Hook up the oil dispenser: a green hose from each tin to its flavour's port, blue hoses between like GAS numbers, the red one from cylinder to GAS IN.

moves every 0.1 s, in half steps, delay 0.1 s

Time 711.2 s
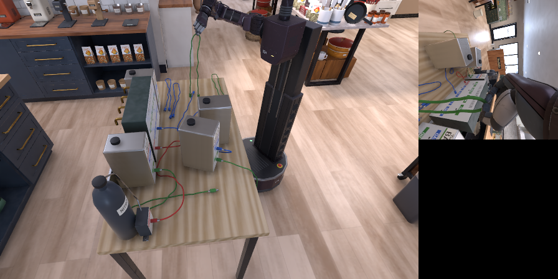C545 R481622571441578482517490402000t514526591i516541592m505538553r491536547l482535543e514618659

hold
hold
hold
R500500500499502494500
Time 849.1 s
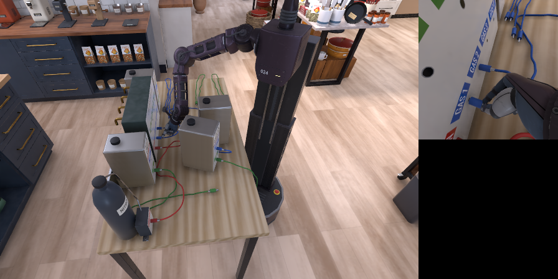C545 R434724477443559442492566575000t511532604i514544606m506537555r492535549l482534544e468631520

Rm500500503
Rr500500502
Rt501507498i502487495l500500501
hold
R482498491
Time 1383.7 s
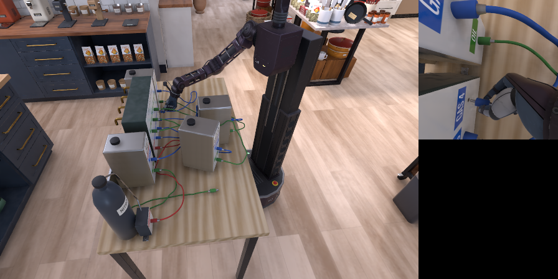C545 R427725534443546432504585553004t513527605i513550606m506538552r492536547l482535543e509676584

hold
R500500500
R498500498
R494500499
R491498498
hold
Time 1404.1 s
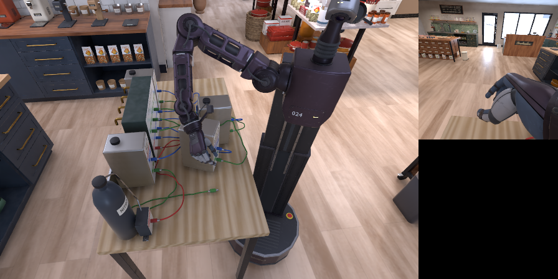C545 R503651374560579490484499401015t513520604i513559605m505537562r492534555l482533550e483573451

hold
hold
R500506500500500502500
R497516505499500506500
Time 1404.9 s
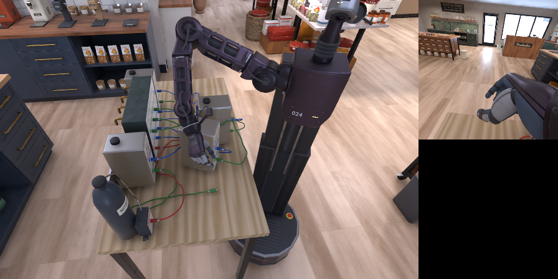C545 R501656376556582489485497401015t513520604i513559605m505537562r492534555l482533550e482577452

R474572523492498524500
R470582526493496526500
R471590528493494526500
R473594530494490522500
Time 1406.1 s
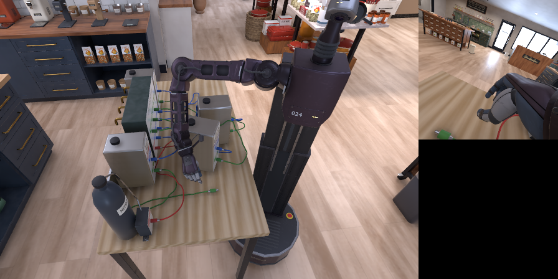C545 R489703390537592490507486401015t513520604i513559605m505537562r492534555l482533550e476611451

hold
R502502500
R502500500
hold
hold
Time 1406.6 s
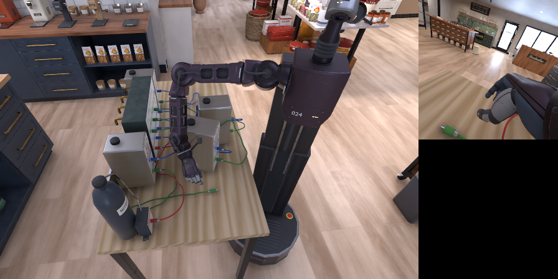C545 R490706391540591492511487401015t513520604i513559605m505537562r492534555l482533550e476613449

R502504500502498500500
R504512501502496498500
R506520501503492495500
R507528505505490493500
R507538507508486490500
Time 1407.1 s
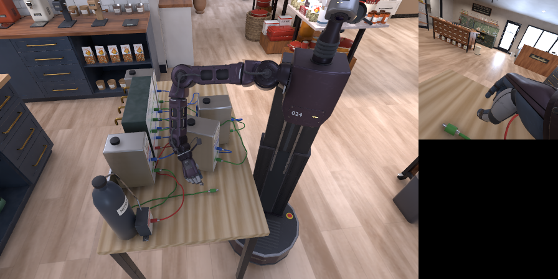C545 R490708391542591494513488402015t513520604i513559605m505537562r492534555l482533550e476615448

R510548508510484488500
R510554508510480486500
R512560510511478486500
R512560510512478488500
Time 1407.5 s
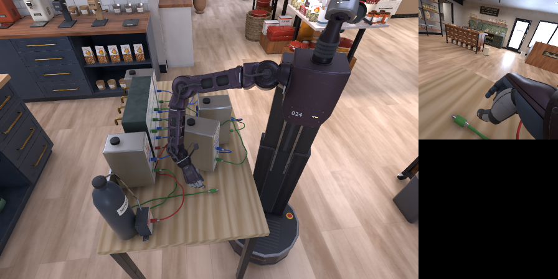C545 R492717393550587504523491403015t513520604i513559605m505537562r492534555l482533550e477624441

R512552508512480488500e520560443
R509542506508484490500
R509534504507488493500
R507526505505492495500
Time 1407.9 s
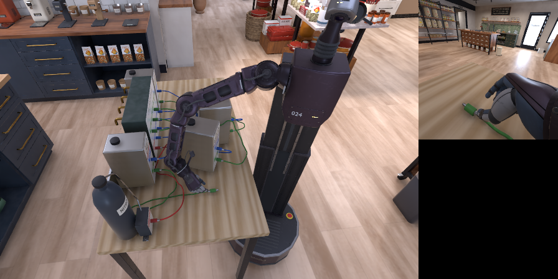C545 R494728396556581518536496407015t513520604i513559605m505537562r492534555l482533550e480637430

R505516503504494497500
R504506501502496500500
R504502501
hold
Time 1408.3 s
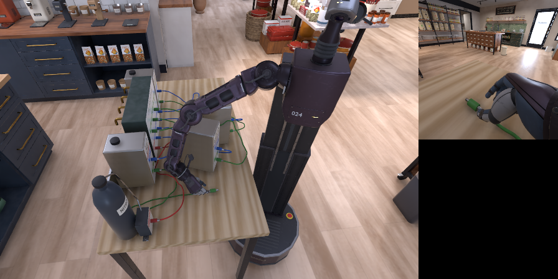C545 R495732396557579523540497409015t513520604i513559605m505537562r492534555l482533550e483642426

hold
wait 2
R512504500
R523510504500498500500
R534516506
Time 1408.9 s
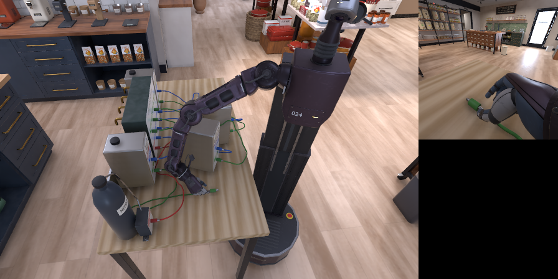C545 R496733397557579523541497409015t513520604i513559605m505537562r492534555l482533550e483642426

R536522505500498502500
R527526505
R515524501500498500500
R506518501
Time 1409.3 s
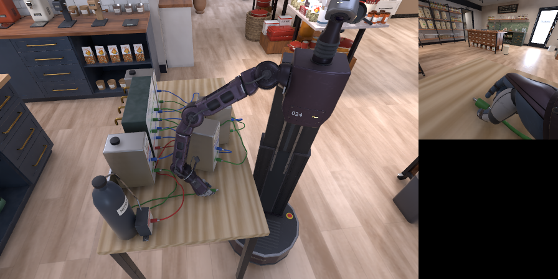C545 R501738398556579524542498409015t513520604i513559605m505537562r492534555l482533550e484645427

R504512499
R502506500
hold
R502500500
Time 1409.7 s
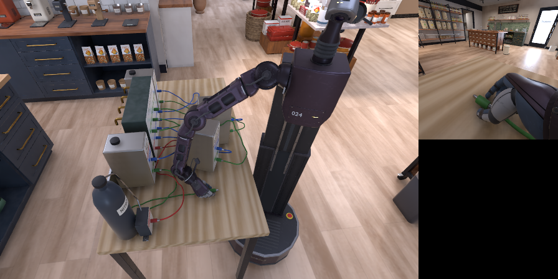C545 R502740398557579524542497409015t513520604i513559605m505537562r492534555l482533550e487648425

Rt499500500
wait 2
Rt498500500
Rt499504500i500495500
hold
Rt499505500i500495500
Rt499505500i500495500
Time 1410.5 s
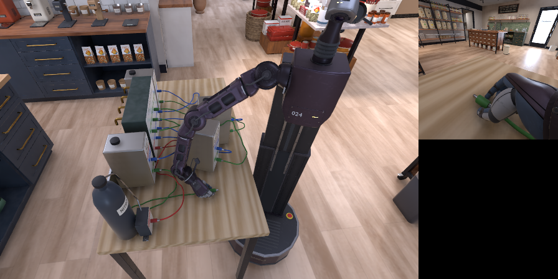C545 R501740398557579524542498409011t514522605i513555605m505537562r492534555l482533550e487648425

Rt499504500i500495500
Rt499505500i500496500
Rt500511497i502489497m500500499r500500499l501500499
Rt501522492i504479491m500500497r500500497l501500498
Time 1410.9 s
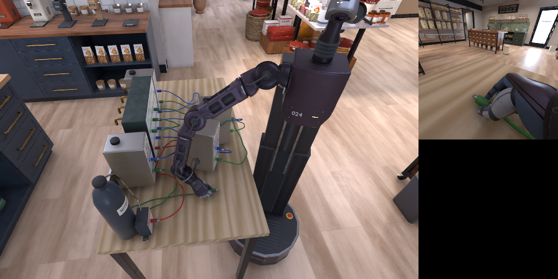C545 R501740398557579524542498409008t514524605i513553606m505537562r492534555l482533550e487648425

Rt502530485i506471484
R506494501t501522491i503478490m500500497l501500498
R511488502t500512496i500487495m500500497r500500498l501500498
R515474501i501488495r500500498
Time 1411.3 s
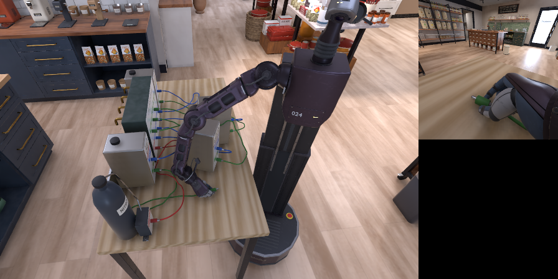C545 R502739398557579524542497409005t513527604i515551605m505537559r492534553l483533548e486648425

R516460501t502513496m500500497r500500498l500500498
R516454501t503515495i502486495r500500498l500500498
R513456502t503518494i503483494m500500498r500500498
R509472502t503520492i503480492m500500498r500500498l500500498
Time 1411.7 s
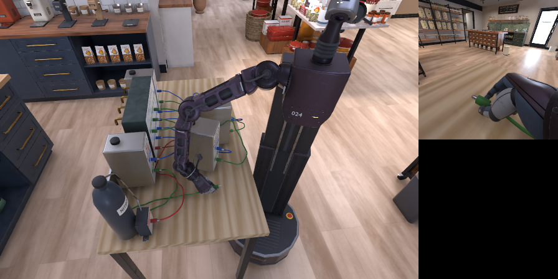C545 R505732398556579524542498409006t513526604i513551605m505537556r492534550l482533546e482640429

Rt503523491i504478490m500500498r500501498
Rt503521491i501479490m500500498l500501498
Rt505511496i494487494m500501498
Rt507511497i497487495r500501499
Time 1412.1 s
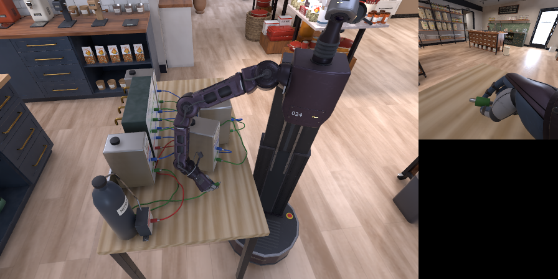C545 R505730398557579524542497409004t510527604i517551605m505537554r492535548l482534544e480636431

Ri499488495l500501499
Rt504513496i501489496
hold
hold
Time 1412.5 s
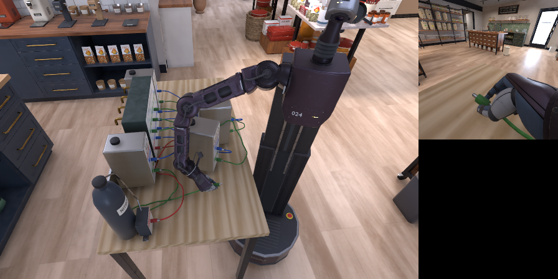C545 R505730398557579524542497409006t516526604i513551605m505538553r492535547l482535543e480636431

hold
Rt500513496i502488496r499501499
hold
hold
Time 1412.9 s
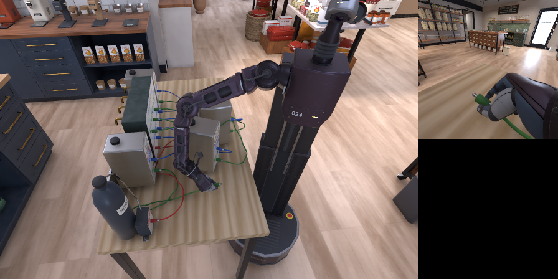C545 R505730398557579524542497409006t516526604i513551605m505538553r492536547l482535542e480637431

B502505499
B507517498
B513530496
R509496492 B518542494
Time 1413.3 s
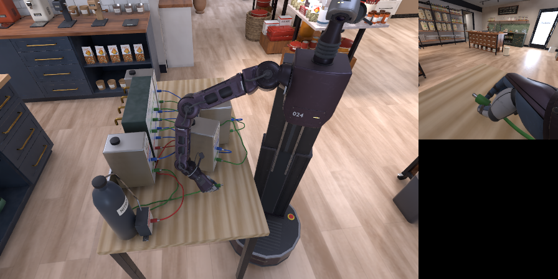C545 R508730397557579523542497409006t516526604i513551605m505538553r491536547l482535542e482636429

Rt499512496 B521549493
B523554492
B523554492
B521550493
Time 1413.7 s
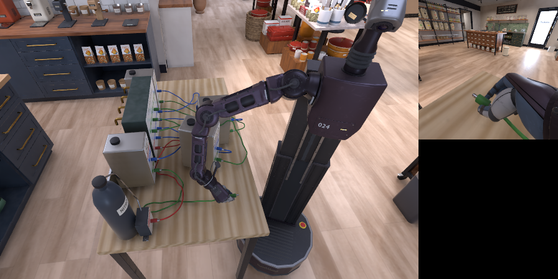C545 R526729382557579523540498408006t515526604i513551605m505538553r491536547l482535542e499636417

B518542494
B514532496
B508519498
hold
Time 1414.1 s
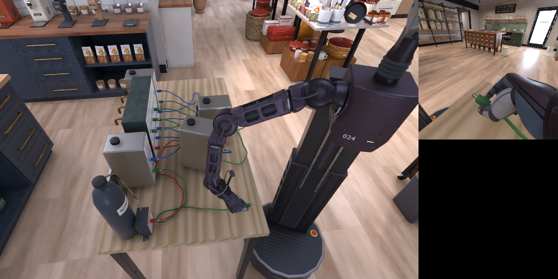C545 R539729371557579522538498408006t515526604i513551605m505538553r491536547l482535542e514637406

hold
hold
hold
hold
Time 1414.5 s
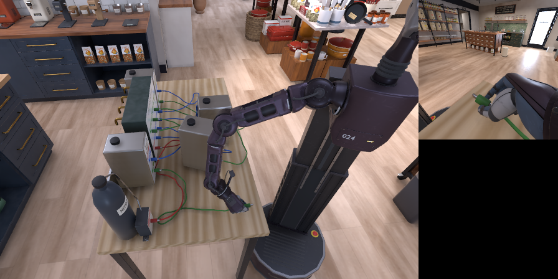C545 R538730372558579522538497408006t514526604i513551605m505538553r491536547l482535542e515637405

hold
hold
hold
hold
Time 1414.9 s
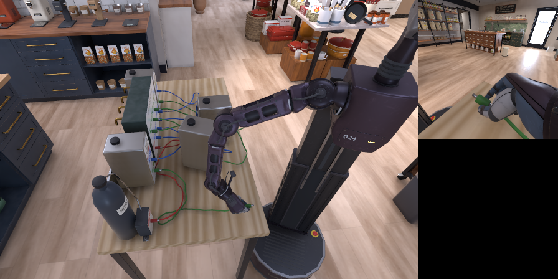C545 R539729371558579522538497408006t514526604i513551605m505538553r491536547l482535542e515636405

hold
hold
hold
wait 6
R502502500500510500500
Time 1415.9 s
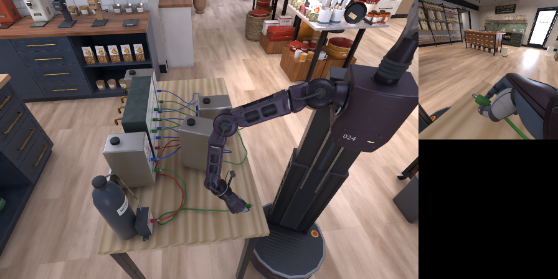C545 R539730371558579522538497408006t514526604i513551605m505538553r491536547l482535542e515636405

R504506499500522502500
R506514501499536504500
R508522500497546505500
R509528502499546504500t500514496i502486495
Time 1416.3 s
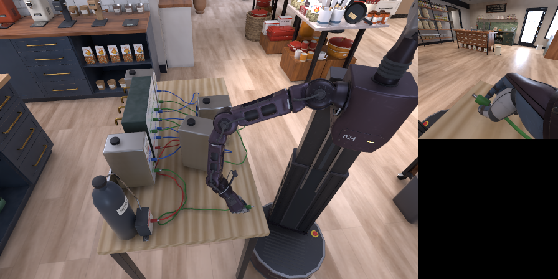C545 R540731371559579513525498403006t514526604i513551605m505538553r491536547l482535542e516637408

R508528500499540504500t500517494i503483493
R508526498500526502500t501520493i504480491
R508524498t502522491i504477489
R506518497t502515495i503485494
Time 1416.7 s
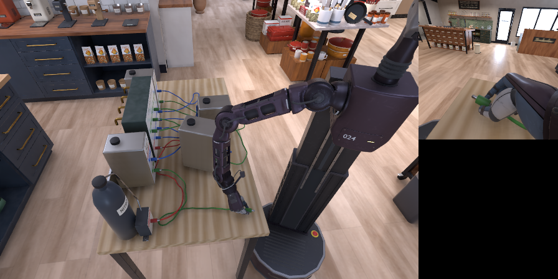C545 R541737371559581497498497400006t513526604i513551605m505538553r491536547l482535542e518640414

R504512497t501509497i501491497
Rt500503499i499497499
Rt500499500i499501500
Rt500497500i500503500
